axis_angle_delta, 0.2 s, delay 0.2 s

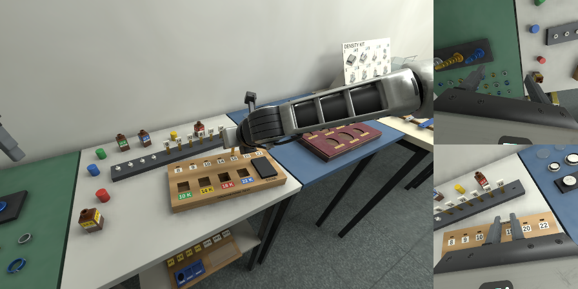R 542 -70 914, 69 17 -71, 25 -97 0, 19. L 402 438 1002, 0 0 -100, 0 -100 0, 85. Base. Camera 126 -3 1240, 78 -3 -63, -4 -100 0

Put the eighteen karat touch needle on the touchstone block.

right position: 0.0 0.0 -0.6; gripper: 1.5
base: 0.0 0.0 0.0
